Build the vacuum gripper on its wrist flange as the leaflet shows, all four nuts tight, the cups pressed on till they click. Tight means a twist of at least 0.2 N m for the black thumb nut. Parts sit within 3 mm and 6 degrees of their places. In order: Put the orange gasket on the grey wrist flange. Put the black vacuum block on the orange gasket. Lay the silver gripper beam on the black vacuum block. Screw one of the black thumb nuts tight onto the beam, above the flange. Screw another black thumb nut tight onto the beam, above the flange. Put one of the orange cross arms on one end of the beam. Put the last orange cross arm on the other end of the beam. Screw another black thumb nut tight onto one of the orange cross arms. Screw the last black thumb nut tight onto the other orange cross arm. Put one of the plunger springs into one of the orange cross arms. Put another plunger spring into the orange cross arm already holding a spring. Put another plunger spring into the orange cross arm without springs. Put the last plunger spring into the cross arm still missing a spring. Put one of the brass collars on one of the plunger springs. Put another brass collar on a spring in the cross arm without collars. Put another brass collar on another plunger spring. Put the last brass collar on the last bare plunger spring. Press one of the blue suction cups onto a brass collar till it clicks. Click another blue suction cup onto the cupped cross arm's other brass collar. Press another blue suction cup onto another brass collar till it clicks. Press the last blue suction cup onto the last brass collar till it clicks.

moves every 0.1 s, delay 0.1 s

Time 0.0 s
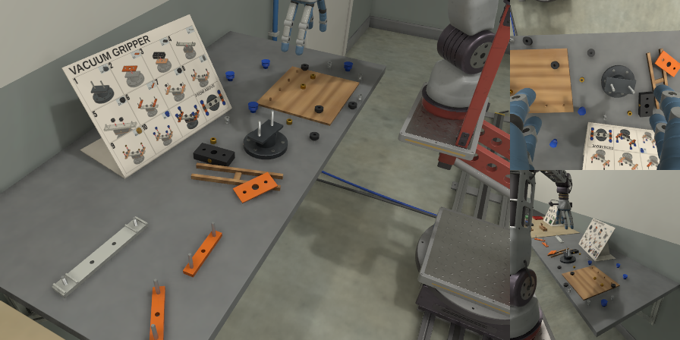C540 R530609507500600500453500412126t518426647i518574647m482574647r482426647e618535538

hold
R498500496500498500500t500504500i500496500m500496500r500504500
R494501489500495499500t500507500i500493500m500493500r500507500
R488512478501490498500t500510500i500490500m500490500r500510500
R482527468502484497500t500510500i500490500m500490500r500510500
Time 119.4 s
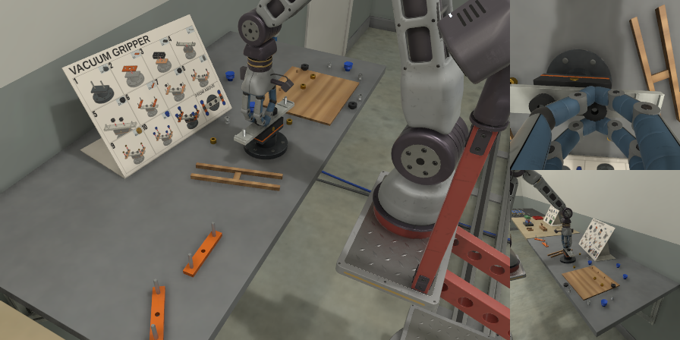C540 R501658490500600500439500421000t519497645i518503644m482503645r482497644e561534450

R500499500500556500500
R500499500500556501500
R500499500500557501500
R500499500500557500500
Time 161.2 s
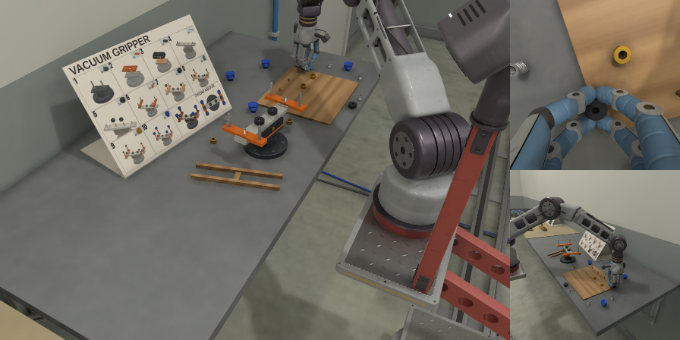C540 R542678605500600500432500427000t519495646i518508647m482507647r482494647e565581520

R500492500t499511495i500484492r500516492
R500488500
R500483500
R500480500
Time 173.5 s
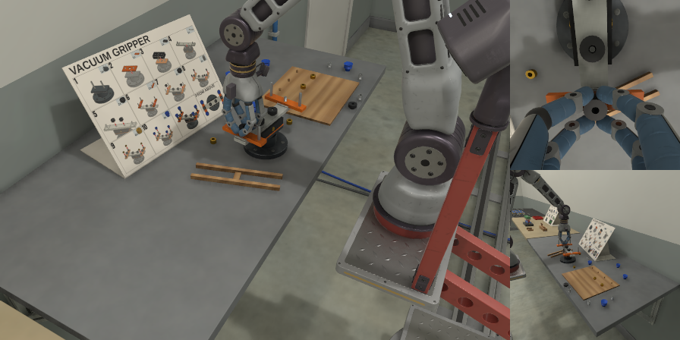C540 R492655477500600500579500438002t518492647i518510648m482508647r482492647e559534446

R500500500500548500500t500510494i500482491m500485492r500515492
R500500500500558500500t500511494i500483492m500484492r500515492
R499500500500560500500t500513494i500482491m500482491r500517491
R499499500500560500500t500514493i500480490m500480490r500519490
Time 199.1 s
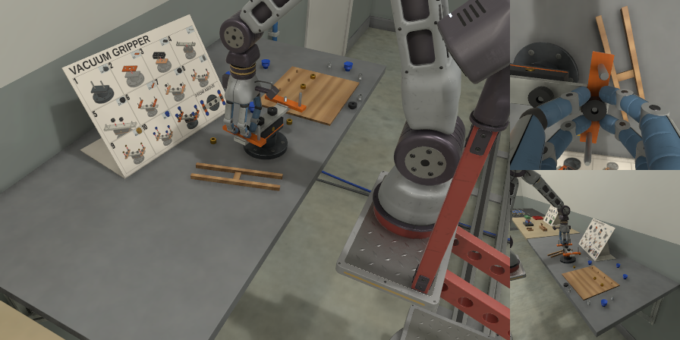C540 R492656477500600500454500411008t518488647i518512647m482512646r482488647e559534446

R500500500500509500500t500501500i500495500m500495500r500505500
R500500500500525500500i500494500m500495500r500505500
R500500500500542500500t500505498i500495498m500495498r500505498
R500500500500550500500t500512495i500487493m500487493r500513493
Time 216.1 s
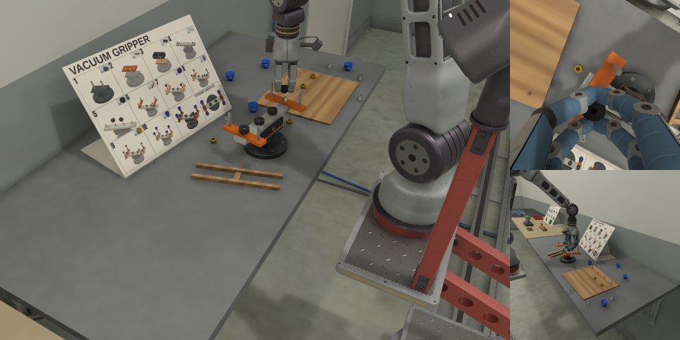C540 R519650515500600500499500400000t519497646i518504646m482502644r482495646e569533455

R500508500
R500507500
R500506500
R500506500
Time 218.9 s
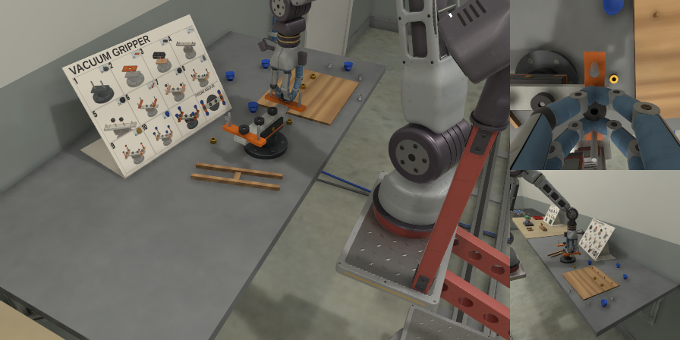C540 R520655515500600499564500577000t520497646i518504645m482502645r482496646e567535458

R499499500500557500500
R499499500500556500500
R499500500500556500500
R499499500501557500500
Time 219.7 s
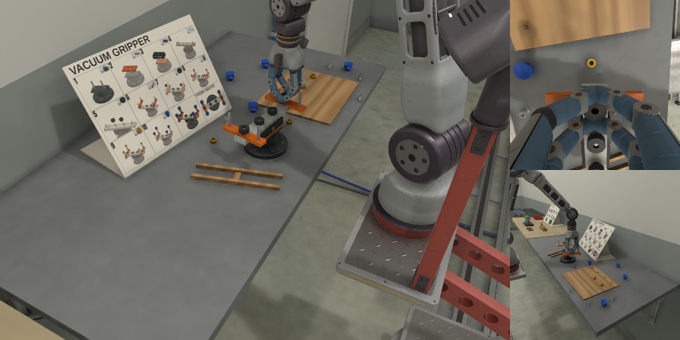C540 R519655515500600500580499440000t520498646i518504646m482503645r482496646e567535458

hold
Rt499512494i500481490m500483491r500518490
R500498500501497500500t499503497i500492495m500493496r500507495
R500491500500490500500t499493501i500504500m500505501r500495500
R500485500500480500500t499489501i500508501m500510502r500491501
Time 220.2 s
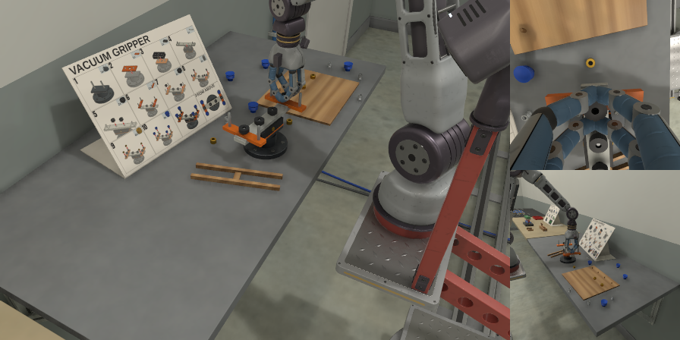C540 R519655515500600499579499438000t520498645i518504646m482503645r482497646e567534458

R499486501500464501500t499489502i500509501m500512502r500490502
R500494500500451500500m500508501
R500500500500444500500t500498500i500503500m500503500r500498500
R500500500500443500500m500499500
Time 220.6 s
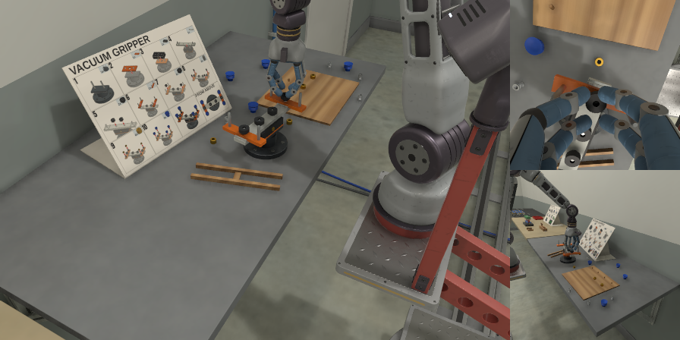C540 R519651515500600500596500473008t519488647i518511646m482512647r482488646e569534456

R500500500500443500500t500501500i500499500m500499500r500501500
R500500500500443500500
R500500500500443500500
R500501500500443500500
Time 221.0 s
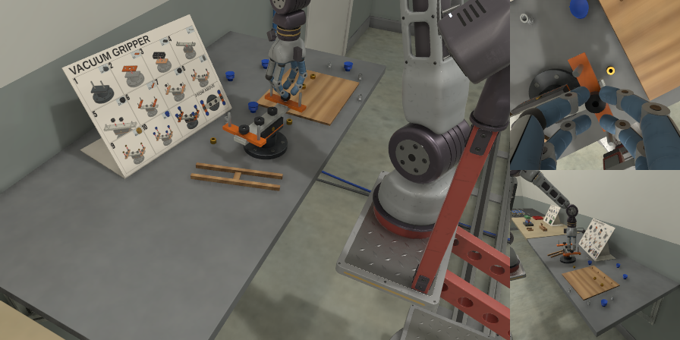C540 R519650515500600500579500562009t519487647i518513646m482513647r482487647e569534456

R500500500500442500500
R500500500500442500500
R500500500500443500500
R500500500500443500500
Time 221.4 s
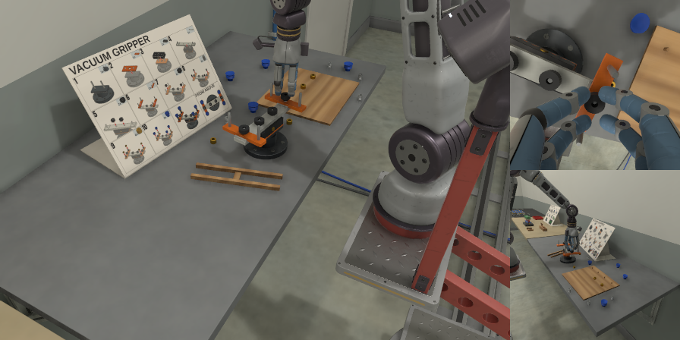C540 R519651515500600500517500599008t519488647i518512646m482513647r482488647e569534456

R501500500500443499500
R501500500500443499500
R500500500500442500500
R500500500500442500500
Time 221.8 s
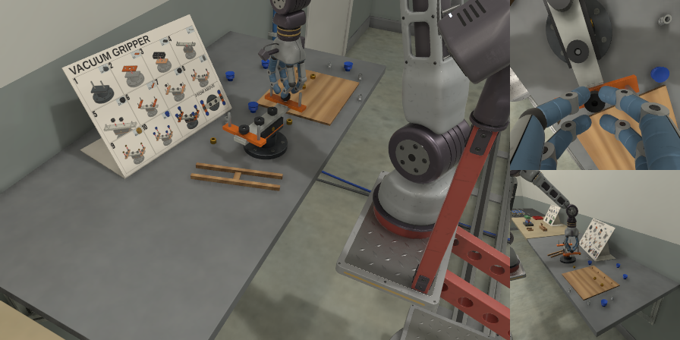C540 R519651515500600500431500572008t519488647i518512646m482513647r482488647e569534456

R500500500500443500500
R500500500500443500500
R500500500500443500500
R500500500500443499500
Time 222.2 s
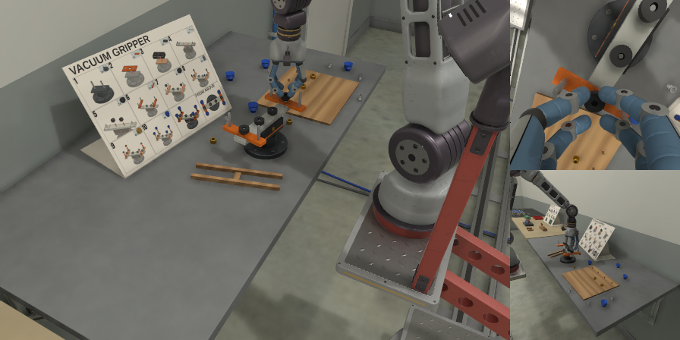C540 R519651515500600500400500496008t519488647i518512646m482513647r482488647e569534456

R500500500500443499500
R499500500500442500500
R500500500500442500500
R500502500500445500500
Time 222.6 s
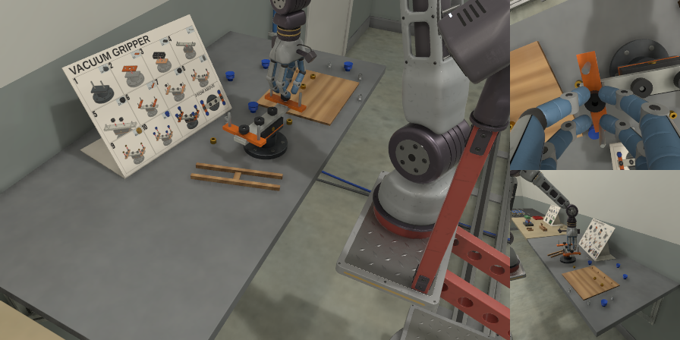C540 R519651515500600500436500423008t519488647i518512646m482513647r482488647e569534456

R500508500500457500500
R500515500500470500500
R500511500500485500500
R500504500500495500500
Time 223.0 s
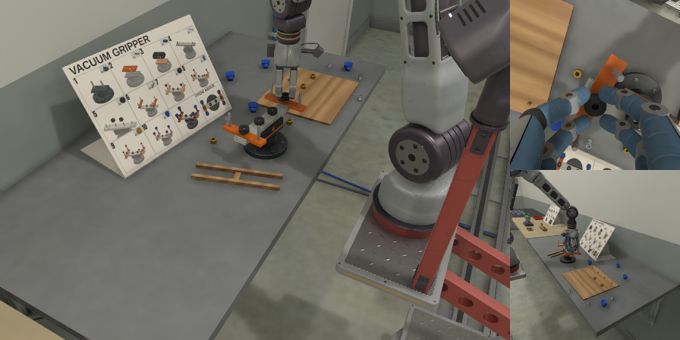C540 R519653515500600500491500400008t519488647i518512646m482513647r482488647e568534457

hold
hold
R500500500500501500500t500502500i500499500m500498500r500502500
R500500500500502500500t500505500i500496500m500495500r500505500
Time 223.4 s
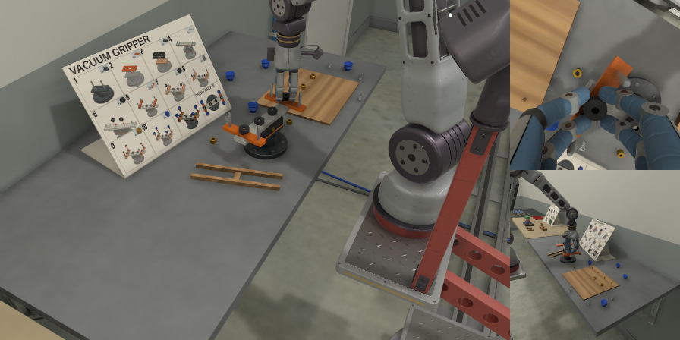C540 R519655515500600500500500400008t519488647i518512646m482513647r482488647e567534458

R500500500500504500500t500505500r500505500
R500500500500510500500t500505500i500495500m500495500r500505500
R500500500500529500500t500500499i500495500m500495500r500505500
R500500500500549500500i500495500
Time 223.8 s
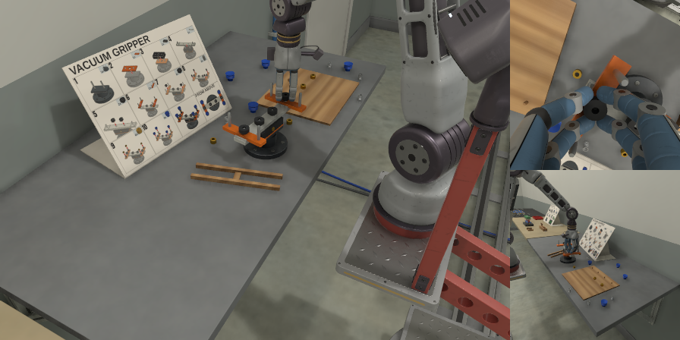C540 R519655515500600500495500400003t519491647i518510647m482509647r482492647e567534458

R500500500500558500500t500507497i500492496m500491496r500508496
R500500500500560500500t500514495i500485492m500483491r500516491
R500500500500561500500t500518492i500479487m500476486r500523486
R500500500500561500500r500522487
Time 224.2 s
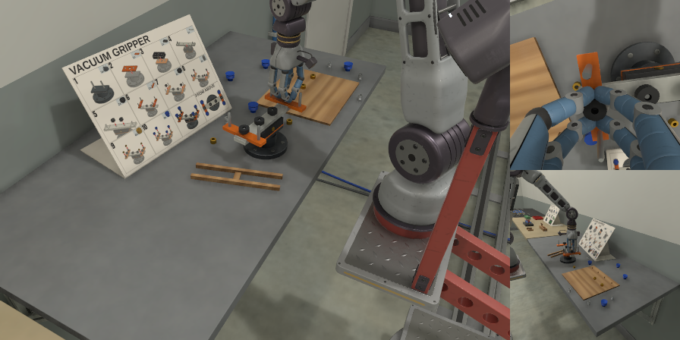C540 R519655515500600500424500435000t519494646i518506646m482506647r482495646e567534458

R499500500500561500500i500479488
R499499500500561500500
R500499500500561500500
R500500500500560501500
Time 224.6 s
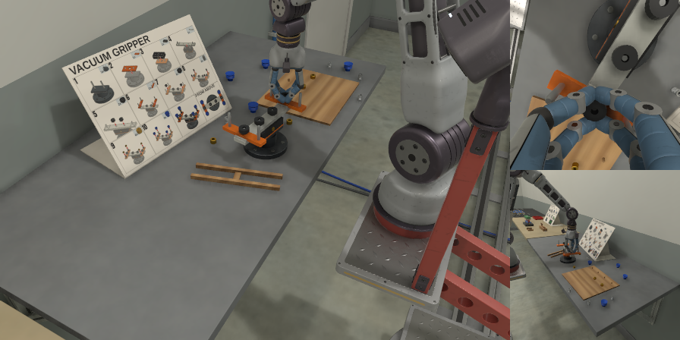C540 R519655515500600500402500518000t519495646i518506646m482506646r482495646e567535458

R500500500500560501500
R500499500500561500500
R500499500500561500500
R499500500500561500500
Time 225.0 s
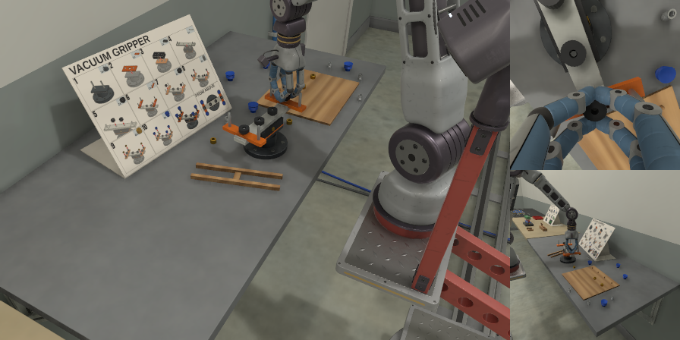C540 R519655515500600500451500587000t519495646i518506646m482506646r482495646e567534458

R499500500500561500500
R499499500500560500500
R500499500500560500500
R500500500500561500500
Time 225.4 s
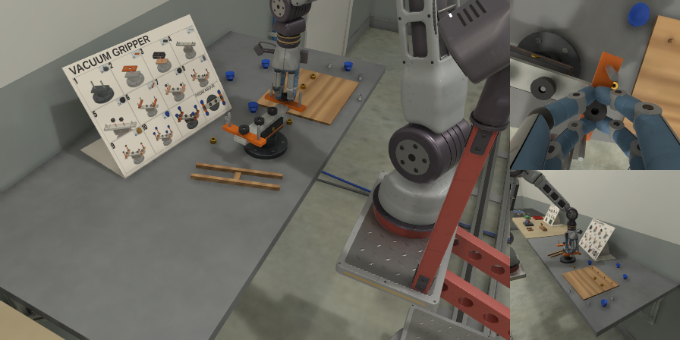C540 R519655515500600500537500593000t519495646i518506646m482506646r482495646e567535458

R499500500500561500500
R499499500500561500500
R500499500500561500500
R500499500500560500500
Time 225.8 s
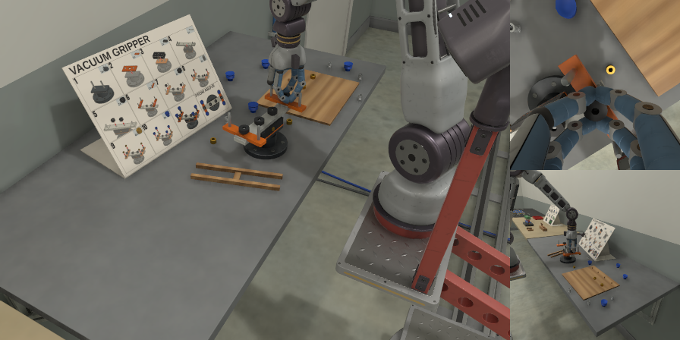C540 R519655515500600500591500541000t519495646i518506646m482506646r482495646e567535458

R500500500500560500500
R500500500500557500500
R500499500500537500500
hold
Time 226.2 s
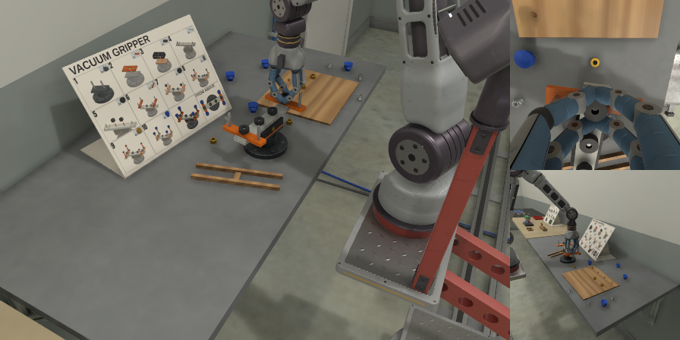C540 R519655515500600500585500447000t519495646i518506646m482506646r482495646e567535458

Rt499512494i500482490m500481490r500518490
Rt499510495i500485492m500484492r500515492
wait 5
Rt500508496i500487493m500486493r500513493
R500497500500498500500t500502499i500494497m500494497r500505497
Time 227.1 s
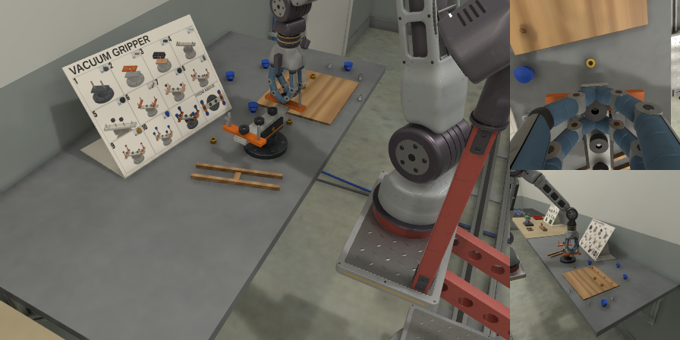C540 R519655515500600500578500438000t519495646i518506646m482506646r482495646e567534458

R500490500500490500500t500495501i500503500m500503500r500496500
R500484500500480500500t499493500i500506500m500506500r500493500
R500487500500465500500t499494500i500505500m500506500
R500496500500451499500
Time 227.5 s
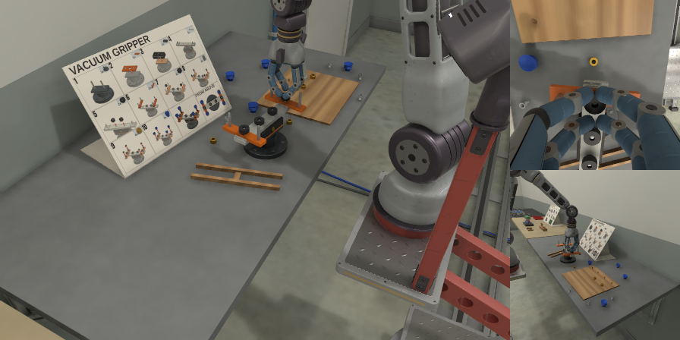C540 R519651515500600500589500455004t518490646i518510646m482509646r482490646e569534456

R500500500500444499500
R500500500500443500500
R500500500500443500500
R500500500500443500500
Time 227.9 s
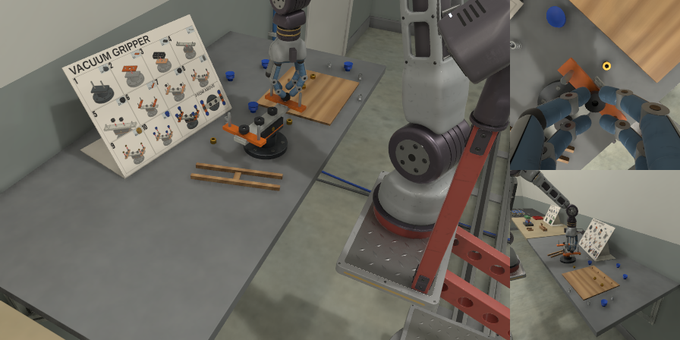C540 R519650515500600500594500534008t518488646i518512646m482513646r482487646e569534456

R500500500500443500500
R500500500500443500500
R500501500500443500500
R500500500500442500500
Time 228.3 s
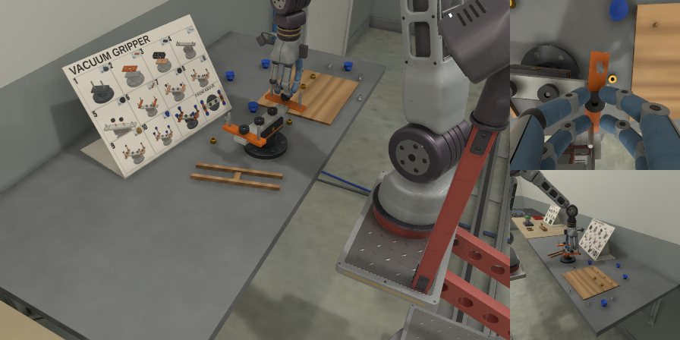C540 R519651515500600500538500592008t518488646i518512646m482513646r482487646e569534456

R500500500499442500500
R500500500500443500500
R500501500500443500500
R500500500500443500500
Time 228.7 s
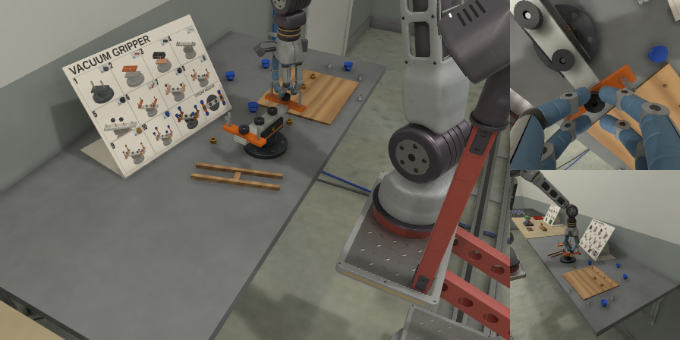C540 R519651515500600500457500590008t518488646i518512646m482513646r482487646e569534456

R500500500500443500500
R500499500500443500500
R500500500500442499500
R500500500500442499500
